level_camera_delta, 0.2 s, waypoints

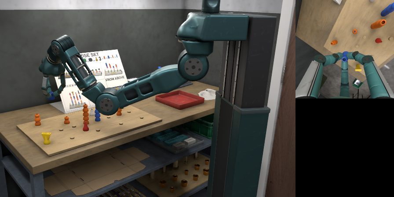R -391 373 1209, -17 97 17, 66 24 -71, 13, tips 0 -15 151, 13 7 152, -13 7 152. Base. Camera 548, 1 31 95, 100 -2 0

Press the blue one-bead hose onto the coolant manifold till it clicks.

R522508502500500498509t500526484i467481473m533481473 B501500500
